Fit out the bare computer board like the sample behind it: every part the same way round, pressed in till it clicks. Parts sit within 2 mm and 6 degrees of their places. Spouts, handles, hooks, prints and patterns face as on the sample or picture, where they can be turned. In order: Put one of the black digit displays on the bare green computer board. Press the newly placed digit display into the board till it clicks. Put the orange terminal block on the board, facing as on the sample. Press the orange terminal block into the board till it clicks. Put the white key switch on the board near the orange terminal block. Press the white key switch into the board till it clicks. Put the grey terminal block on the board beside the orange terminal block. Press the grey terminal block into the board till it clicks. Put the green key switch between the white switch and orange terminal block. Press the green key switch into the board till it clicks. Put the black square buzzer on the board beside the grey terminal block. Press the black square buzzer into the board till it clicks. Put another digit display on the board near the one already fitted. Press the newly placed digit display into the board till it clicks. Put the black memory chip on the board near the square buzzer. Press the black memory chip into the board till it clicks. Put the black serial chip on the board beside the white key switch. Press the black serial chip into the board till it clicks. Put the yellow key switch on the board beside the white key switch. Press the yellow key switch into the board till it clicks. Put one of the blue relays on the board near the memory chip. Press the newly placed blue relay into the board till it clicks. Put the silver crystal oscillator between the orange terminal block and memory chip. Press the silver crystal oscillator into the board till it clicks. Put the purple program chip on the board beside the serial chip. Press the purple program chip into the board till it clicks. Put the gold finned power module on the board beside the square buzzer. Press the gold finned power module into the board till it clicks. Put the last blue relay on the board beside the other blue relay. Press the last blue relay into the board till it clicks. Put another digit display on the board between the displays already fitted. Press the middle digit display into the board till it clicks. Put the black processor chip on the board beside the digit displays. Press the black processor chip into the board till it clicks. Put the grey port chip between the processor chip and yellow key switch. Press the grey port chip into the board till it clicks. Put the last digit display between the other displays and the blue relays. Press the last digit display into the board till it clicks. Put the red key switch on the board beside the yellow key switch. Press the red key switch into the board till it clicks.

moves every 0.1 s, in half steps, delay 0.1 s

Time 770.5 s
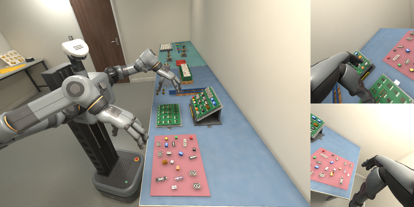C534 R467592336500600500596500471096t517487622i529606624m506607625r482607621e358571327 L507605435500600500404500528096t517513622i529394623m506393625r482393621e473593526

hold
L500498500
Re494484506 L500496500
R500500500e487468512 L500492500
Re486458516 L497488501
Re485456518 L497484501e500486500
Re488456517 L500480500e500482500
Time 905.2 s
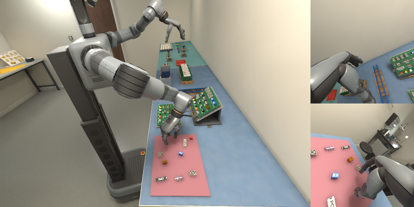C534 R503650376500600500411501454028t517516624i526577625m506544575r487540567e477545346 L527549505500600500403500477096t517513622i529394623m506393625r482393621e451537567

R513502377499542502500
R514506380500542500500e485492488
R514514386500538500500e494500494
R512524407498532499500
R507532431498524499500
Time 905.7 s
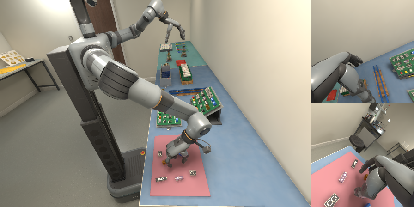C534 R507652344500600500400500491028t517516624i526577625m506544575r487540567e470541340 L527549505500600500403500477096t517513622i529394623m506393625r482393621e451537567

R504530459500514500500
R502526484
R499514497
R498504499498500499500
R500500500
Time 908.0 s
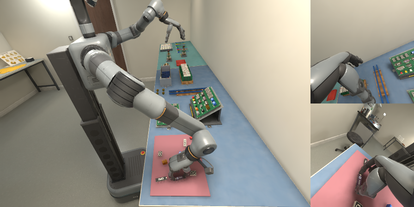C534 R508662336500600500400500500019t516522624i526571625m506544571r487540564e473550343 L526549505500600500403500477096t517513622i529394623m506393625r482393621e451537567

R499496502
R499486504
R499474508500504500500
R500458532500516500500
R500446561500528500500
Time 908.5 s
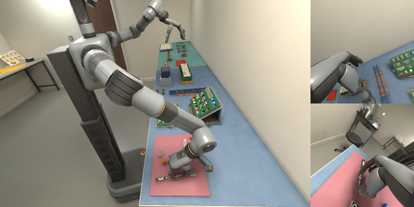C534 R507658337500600500400500503019t517522624i526571625m506544571r487541562e472548342 L527549505500600500403500477096t517513622i529394623m506393625r482393621e451537567

R501452594500540500500e498466495
R499468618502550501500
R499484629502556501500
R499496629501558503500
R499500631501560503500
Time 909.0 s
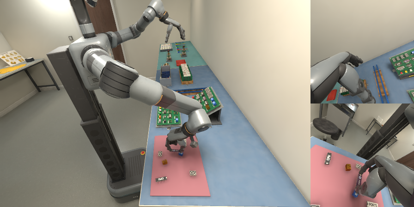C534 R508649366500600499411501545019t517522624i526571625m506544571r487541562e470541340 L527550505500600500403500477096t517513622i529394623m506393625r482393621e451537567

R498500633502560501500e511500506
R498500633502558501500e513500507
R500500633500558500500e514504509
R500502633501560498500e514506509
R499502629501558498500e520506515
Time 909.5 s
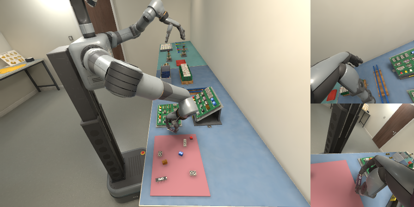C534 R507649402499600499447501585019t517522624i526571625m506544571r487541562e473541342 L527550505500600500403500477096t517513622i529394623m506393625r482393621e451537567

R499502618503554499500
R502502611503550499500e535498527
R500502597501544498500
R501502581501536498500
R499504570503528499500e514530515
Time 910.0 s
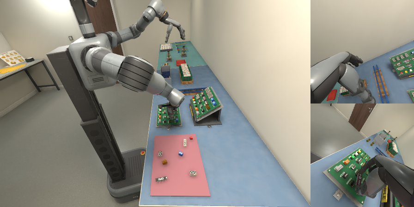C534 R507650432499600499491501600019t517522624i526571625m506544571r487541562e481541349 L527549505500600500403500477096t517513622i529394623m506393625r482393621e451537567

R497504564503526499500e492560497
R498508567501530498500e482588496
R500516572501534498500
R502522562501530496500
R503524541501518496500
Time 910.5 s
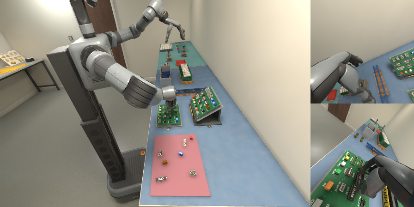C534 R507651449499600500516501599019t517522624i526571625m506544571r487541562e481558351 L526549505500600500403500477096t517513622i529394623m506393625r482393621e451537567

R502520520501508498500
hold
hold
hold
R500502500
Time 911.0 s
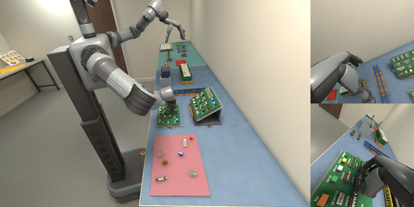C534 R507655454500600500525500597019t517522624i526571625m506544571r487541562e479567354 L527549505500600500403500477096t517513622i529394623m506393625r482393621e451537567

hold
R500506500
R502508501
R502508501
R500506500498500499500
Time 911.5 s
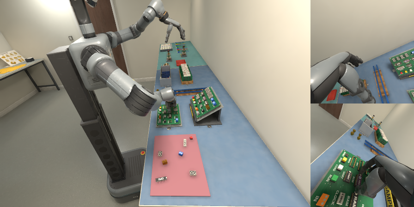C534 R507656455500600500525500597019t517522624i526571625m506544571r487541562e479568354 L527549505500600500403500477096t517513622i529394623m506393625r482393621e451537567

R500506500
R500506500
hold
Rt500502500m500500499
hold
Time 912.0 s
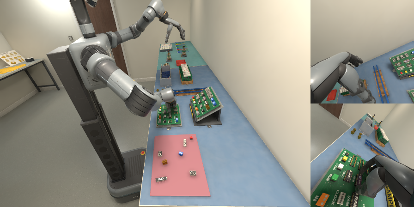C534 R508658455500600499524501597019t517522623i526571625m506544571r487541562e479569355 L527549505500600500403500477096t517513622i529394623m506393625r482393621e451537567

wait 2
R500500500i500497500
Rt500501500i500499500
Rt500499500i500501500
R500498500t500498500i500501500
Rt500497500i500502500
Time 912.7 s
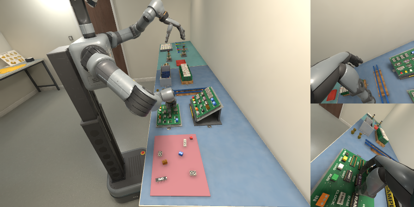C534 R508658455500600499525501597020t516522624i526572625m506544570r487541562e479569355 L527549505500600500403500477096t517513622i529394623m506393625r482393621e451537567

R500496500t500497500i500502500
R500492500t500497500i500503500
R500488500t500497500i500501500
R500488506m500500501r500500501
R500492513500498500500m500500503r500499503
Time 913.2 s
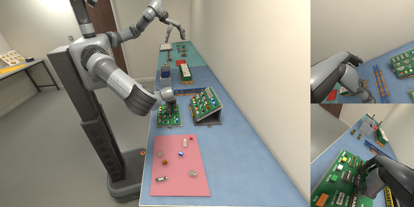C534 R508656455500600499525501597025t516518624i526575625m506544570r487541562e480568354 L527549505500600500403500477096t517513622i529394623m506393625r482393621e451537567

R500496523m500500504
R503500529502498501500r500500503
R503500527m500500502r500500502
R502500520
R500506511m500500501
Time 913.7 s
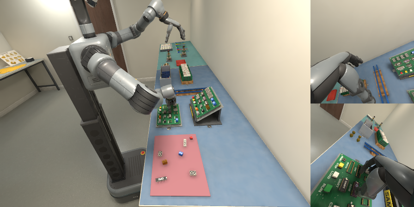C534 R508655461500600500523500597026t516517624i526575625m506544574r487540566e482570358 L527550505500600500403500477096t517513622i529394623m506393625r482393621e452537567

R499516504
R498526499
R497536497t501502500
R496536494
hold
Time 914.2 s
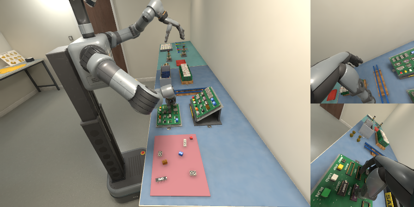C534 R508656463501600499523500597029t515514623i526575625m506544575r487540566e483572360 L525549505500600500403500477096t517513622i529394623m506393625r482393621e451537567

Rt503505501
Rt504505501
R499532491t504504501i500502500
R499520491
R497506490t504504501
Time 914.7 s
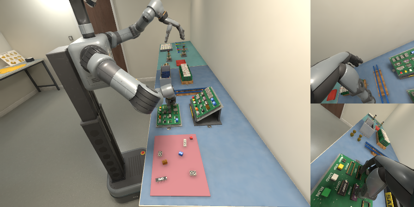C534 R508656463500600498523502597028t515515623i526576625m506544575r487540566e483571361 L526549505500600500403500477096t517513622i529394623m506393625r482393621e451537567

R495486479506506500500t504503501
R492468461504514499500t503503500i500496500
R489464428503526499500t499504500i499494500
R482474400503534499500t498502499i500498499
R480488383503540499500t499507499i500495499m500500499r500500499
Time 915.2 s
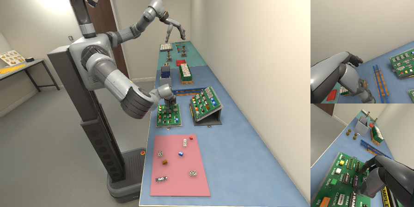C534 R506651451500600500536500593021t518521624i526573625m506544575r487540566e476568351 L527550505500600500403500477096t517513622i529394623m506393625r482393621e451537567

R482496375500544500500t499501500i500498500m500499500r500500501
R483500373500546500500m500500501
R482500375500546500500m500500501r500500501
R480500374498546499500
R480502374498544499500t500499500
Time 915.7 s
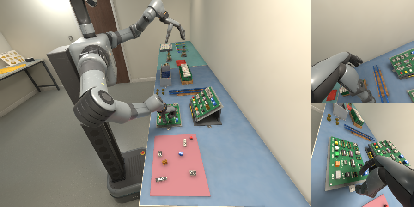C534 R501649417500600501571499570018t517523624i526570625m506544575r487540567e450556332 L527549505500600500403500477096t517513622i529394623m506393625r482393621e452537567

R482502377500544500500e445428483
R483502378500544500500e476416496
R485502380500544500500e498414506
R485502385500542500500e512418513
R485504387500540500500e536422523
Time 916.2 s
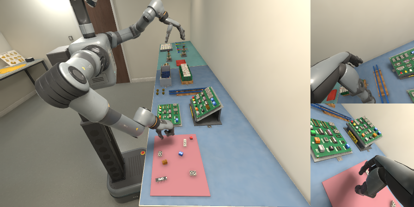C534 R496649384500600500593500536018t517522624i526570625m506544575r487540567e439535329 L527549505500600500403500477096t517513622i529394623m506393625r482393621e451537567

R483508386500542500500
R488514396500538500500
R490520414500532500500
R491524440500522500500
R494524468500512500500e474528484
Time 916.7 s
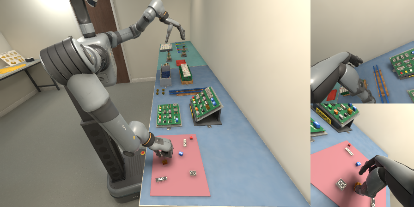C534 R493652358500600500600500505019t517522624i526570625m506544575r487540567e446523333 L527550505500600500403500477096t517513622i529394623m506393625r482393621e451537567

R498516489e482520490
Re493506495
hold
R500500500
hold
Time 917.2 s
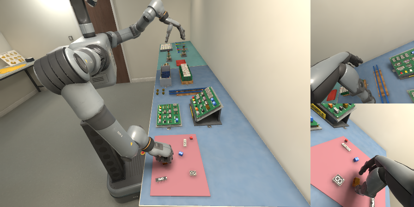C534 R492656354500600500600500500019t517522624i526570625m506544575r487540567e442527331 L527550505500600500403500477096t517513622i529394623m506393625r482393621e451537567

hold
R500504500
R500510500499498502500
R498516499
R498520499t500502500i500498500
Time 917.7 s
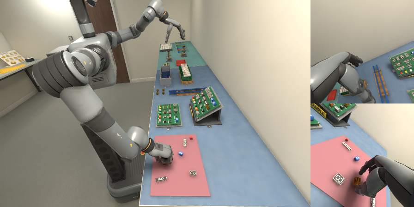C534 R492658354499600500600501501019t517522624i526570625m506544575r487540567e441529330 L527549505500600500403500477096t517513622i529394623m506393625r482393621e451537567

R500518500t500506500i499495500
R500514500i499495500
Rt500505500i500494500
Rt500505500i499494500
Rt500501500i500498500
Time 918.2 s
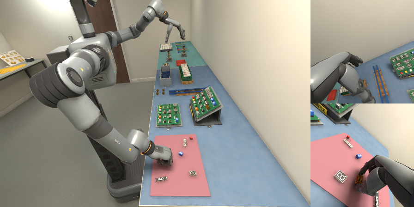C534 R492661354499600500600501501011t517527624i525565625m506544575r487540567e436535329 L527549505500600500403500477096t517513622i529394623m506393625r482393621e451537567

Rt501505498i500495498m500500499r500500499
Rt501509497i499492497m500500497r500500497
R499490502t501511497i499490497
R501476504500498500500m500500497r500500497
R504460525500488500500t502510498i499490497m500500497r500500497
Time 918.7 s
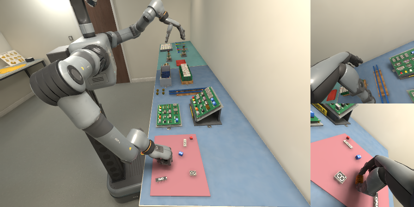C534 R492659354500600500600500501008t516529623i525563625m506544573r487540564e437533329 L527549505500600500403500477096t517513622i529394623m506393625r482393621e451537567

R511448555500474500500m500500497r500500497
R516454588500460500500m500500497r500500497
R522468614500448500500
R520482613500444500500m500500497r500500497
R519492602503448499500
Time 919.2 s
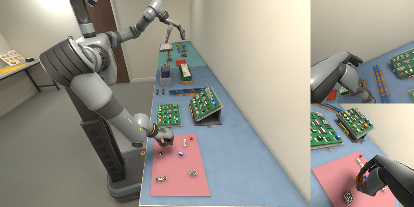C534 R495649372500600499596500529008t516529623i525563625m506544569r487540560e446524333 L527550505500600500403500477096t517513622i529394623m506393625r482393621e451537567

R519498596503452499500m500500497r500501498
R517500591503456499500e512558496
R517500584500462500500t503510498m500501498r500501499e527542501
R517500580500464500500
R515502577501462498500
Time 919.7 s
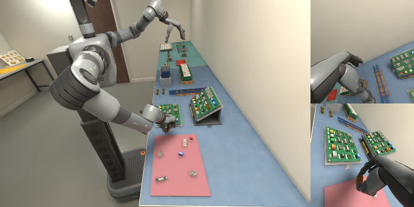C534 R500648400500600501572500569009t516529623i525563625m506545565r487541558e445538330 L527549505500600500403500477096t517513622i529394623m506393625r482393621e451537567

R515504577501462498500m500500499r500501499e561528519
R517504578500462500500e567526526
R515508577500462500500
R515516577500462500500
R513520560500470500500
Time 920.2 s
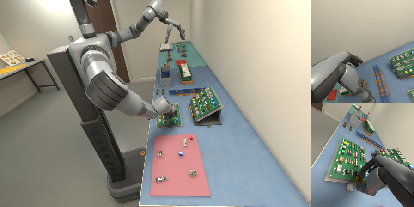C534 R504650421500600502543499590009t516529624i525563625m506545564r486542557e462545336 L527549505500600500403500477096t517513622i529394623m506393625r482393621e451537567

R508524530500484500500
R503518510
R499506502
R498500499501500498500
hold
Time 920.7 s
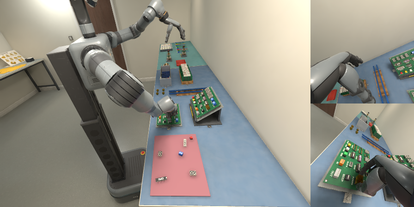C534 R506655428500600502532498595009t516529624i525563625m506545563r486542557e472549342 L527549505500600500403500477096t517513622i529394623m506393625r482393621e451537567

hold
hold
hold
R502502501
R504504501497500501500
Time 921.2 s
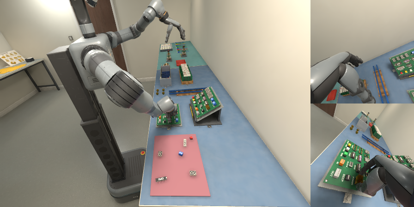C534 R506655428500600502532498595009t516529624i525563625m506545563r486542557e472549342 L527550505500600500403500477096t517513622i529394623m506393625r482393621e451537567

R503506503
R501506503
R499506502
R500506500
hold
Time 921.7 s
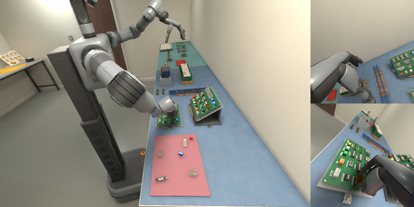C534 R506656428499600501532500595009t516529624i525563625m506545563r486542557e473550343 L527550505500600500403500477096t517513622i529394623m506393625r482393621e451537567

hold
hold
hold
Rt502508498i499492498
Rt501503499i500497499
Rt500499500i500501500
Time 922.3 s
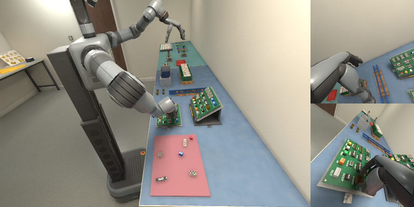C534 R506657428499600501532500595009t516529624i525563625m506545563r486542557e473551343 L527549505500600500403500477096t517513622i529394623m506393625r482393621e451537567

Rt500499500i500501500
R500498500t500498500i500502500
R500496500t500498500i500502500
R500488500t500496500i500504500
R498480499t500497500i500503500m500499503r500499503
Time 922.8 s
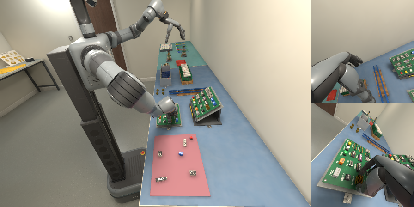C534 R506656428500600501532500595013t516526624i525566625m506545563r486542557e473550343 L527549505500600500403500477096t517513622i529394623m506393625r482393621e451537567

R498478493500498500500m500499507r500498506
R497484484t501500500m500498507r500498506
R496492475500496500500m500500506r500499506
R495498471498494499500m500501505r500500504
R498506480r500500503
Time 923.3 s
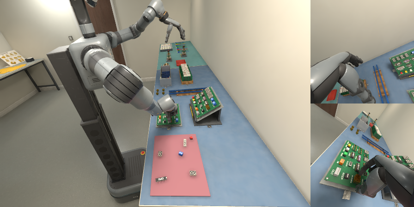C534 R506652425500600501530500595016t517524624i525569625m506543571r487540563e472544342 L527549505500600500403500477096t517513622i529394623m506393625r482393621e451537567

R499516496
R501524503m500500501r500500501
R500532500
R499532496
Ri501507503
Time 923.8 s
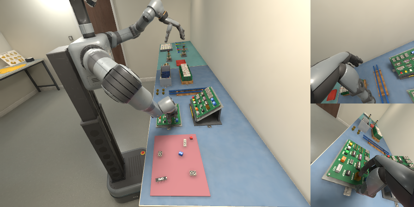C534 R506653424501600502529498596013t517524624i525563623m506544575r487540566e472545342 L526549505500600500403500477096t517513622i529394623m506393625r482393621e451537567

Ri501510503
Ri501512504
R498526489i501513504
R498514489i501514504
R499500485496502501500t500502500i501508503
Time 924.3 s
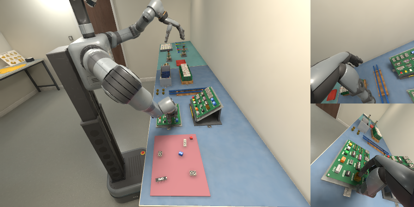C534 R506653424500600502529498596013t517524624i525563623m506544575r487540566e472545342 L526549505500600500403500477096t517513622i529394623m506393625r482393621e451537567

R503490467496508501500t500505499i500501500
R509480444496518501500t500509498i499493498m500500497r500500498
R513478415498526499500t500501500i500497500m500500501r500500501
R512484392500532500500t500498501m500500501r500500501
R511492396500530500500r500500501
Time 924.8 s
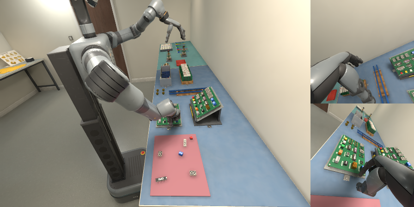C534 R508650412500600500540500591007t517530622i525564624m506544573r487540566e463539337 L527550505500600500403500477096t517513622i529394623m506393625r482393621e452537567

R514498412500524500500i500501500
R514502422500522500500
R513504426498522499500
R509504425498522499500
R510506423500524500500
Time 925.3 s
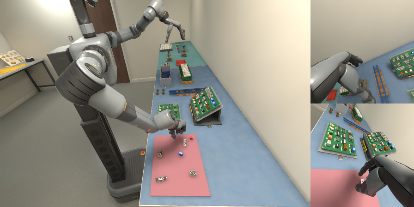C534 R511649385500600500563500578012t517526624i525566625m506544575r487540567e449536331 L527550505500600500403500477096t517513622i529394623m506393625r482393621e451537567

R510512423500524500500
R512522424501522498500
R512530436501518498500
R507530462500512500500
R503522486
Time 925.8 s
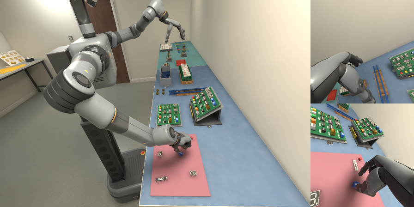C534 R514654367500600501576499565012t517526624i525566625m506544575r487540567e441540329 L527549505500600500403500477096t517513622i529394623m506393625r482393621e451537567

R501512498
R499504502498500499500
hold
hold
R500506500
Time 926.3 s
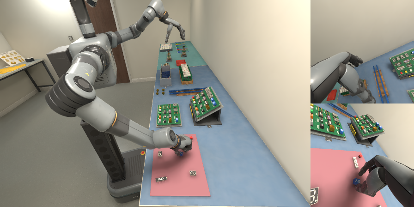C534 R514657365500600500578500563012t517526624i525566625m506544575r487540567e441543329 L527549505500600500403500477096t517513622i529394623m506393625r482393621e451537567

R500512500
R500516500
R500518500t500504500i500497500
R500516500t500506500i500495500
R500510500t500506500i500494500
